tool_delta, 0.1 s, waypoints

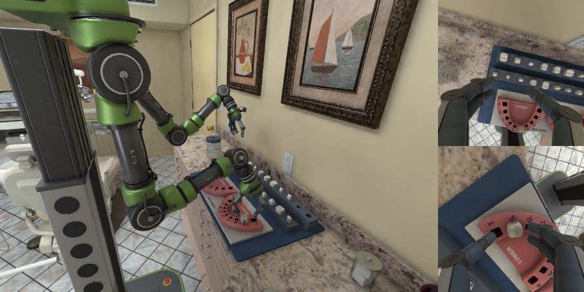R 118 549 657, -8 99 -8, -99 -7 10, 52, tips 0 -34 145, 12 36 147, -12 35 147. L 115 367 1109, 24 97 10, 50 -4 -87, 52, tips 0 35 145, 12 -34 147, -12 -34 147. Base. Camera 634, 0 37 93, 100 -1 0

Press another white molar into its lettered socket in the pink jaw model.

R501460474498496526503t500497500i500501500m500502500 L501501501500500500501t500501500i500500499m500500499 B500500500
